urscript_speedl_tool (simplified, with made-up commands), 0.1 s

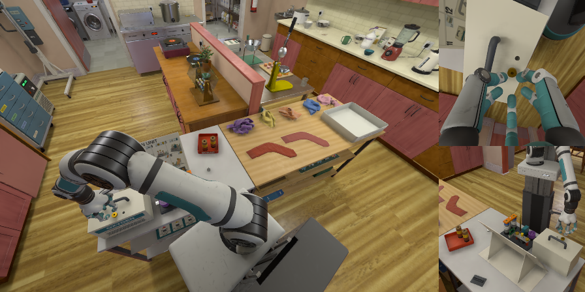R -527 785 256, 0 100 0, -20 0 -98, 36, tips 0 -26 147, 25 -8 146, 15 21 147, -15 21 146, -25 -8 146. Base. Camera 1018, 0 77 64, 100 0 0

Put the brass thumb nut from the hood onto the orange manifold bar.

speedl(in_tool([-0.006, -0.004, 0.138, 0.00, 0.00, 0.00]), a=5)
rq_move(196)
set_thumb([0.000, 0.000, 0.000])
set_index([0.000, 0.000, 0.000])
set_middle([0.000, 0.000, 0.000])
set_ring([0.000, 0.000, 0.000])
set_little([0.000, 0.000, 0.000])
set_base([0.000, 0.000, 0.00])
